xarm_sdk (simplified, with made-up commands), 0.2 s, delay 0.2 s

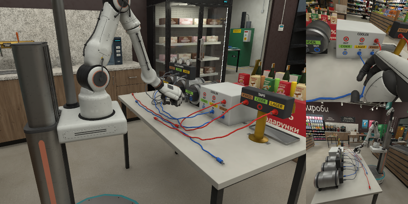R 546 222 918, 19 39 -90, 94 -34 6, 15, tips 24 41 155, 24 92 157, 9 62 105, -14 57 94, -30 55 84. Base. Camera 44 -959 1362, 28 91 -32, 95 -30 -1
arm.set_servo_cartesian([545.6, 222.2, 917.8, 176.4, -25.4, 71.7])
arm.set_gripper_position(95)
arm.move_thumb(23.8, 40.7, 154.8)
arm.move_index(24.4, 92.5, 156.7)
arm.move_middle(9.3, 62.0, 104.9)
arm.move_ring(-13.7, 57.4, 93.9)
arm.move_little(-30.2, 55.5, 84.1)
base.move(0.0, 0.0, 0.0)

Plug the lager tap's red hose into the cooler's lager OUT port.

arm.set_servo_cartesian([502.6, 223.4, 898.8, 177.9, -27.0, 86.0])
arm.set_gripper_position(91)
arm.move_index(24.2, 91.5, 156.7)
arm.move_middle(9.2, 62.1, 104.2)
arm.move_ring(-13.9, 57.4, 93.6)
arm.move_little(-30.3, 55.5, 83.4)
base.move(0.0, -0.2, 0.0)
